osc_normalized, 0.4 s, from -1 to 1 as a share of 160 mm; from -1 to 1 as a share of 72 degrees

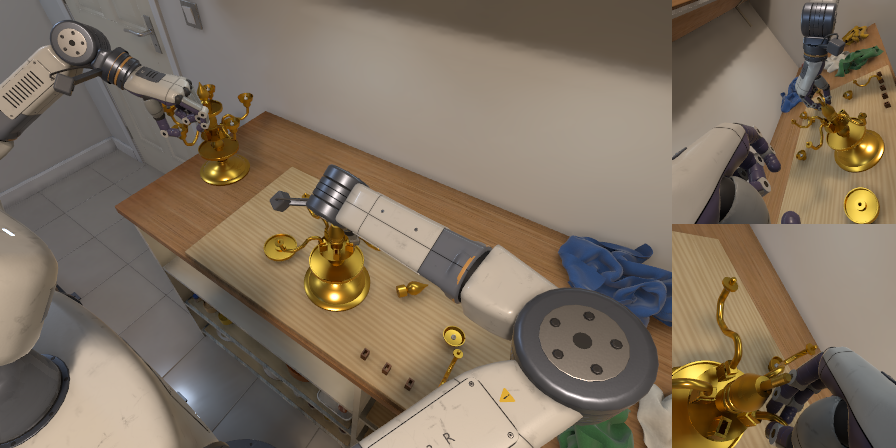R 536 -38 1053, 7 -15 -99, 91 42 0, 3, tips 15 35 124, 24 54 125, 6 53 125, -10 43 56, -22 42 51. L 458 300 1195, 13 -27 -96, -43 85 -30, 25, tips 17 -19 106, 17 -74 107, 6 -44 74, -10 -40 66, -21 -39 60. Base. Camera 131 -288 1603, 54 40 -74, 59 -81 -1

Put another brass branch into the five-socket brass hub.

[0.057, 0.038, 0.001, 0.003, 0.002, 0.206, 1.00, 0.000, 0.000, 0.000, 0.000, 0.000, 0.000, 0.000, 0.000, 0.000, 0.000, 0.000, 0.000, 0.000, 0.000, 0.000, 0.000, 0.000, 0.000, 0.000, 0.000, 0.000, 0.48, 0.000, 0.000, 0.000, 0.000, 0.000, 0.000, 0.000, 0.000, 0.000, 0.000, 0.000, 0.000, 0.000, 0.000, 0.000, 0.000, 0.000, 0.000]
